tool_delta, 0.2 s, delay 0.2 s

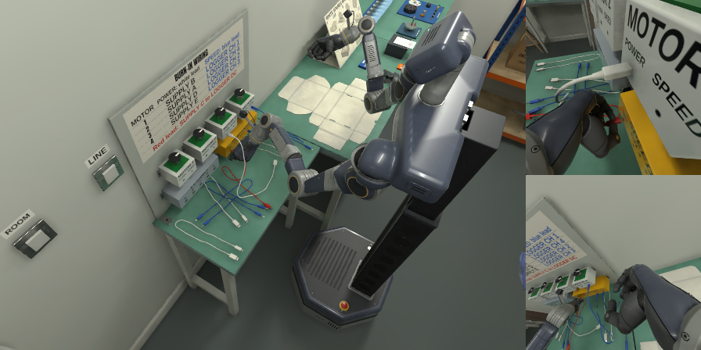R 228 844 1195, -54 48 -69, -67 26 70, 6, tips 17 32 106, 18 63 108, 6 43 74, -10 40 66, -21 39 60. L -96 1136 936, -39 83 40, 51 -17 84, 0, tips 16 -36 107, 18 -56 109, 6 -45 63, -10 -43 56, -22 -42 51. Base. Camera 1216, 2 81 59, 100 -2 0

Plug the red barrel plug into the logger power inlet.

R500501500500500500501t500500500i500500501m500500500r500500500l500500500 L510502505500501500500t505476483i506524480m500500500r500501500l501501500 B500500500
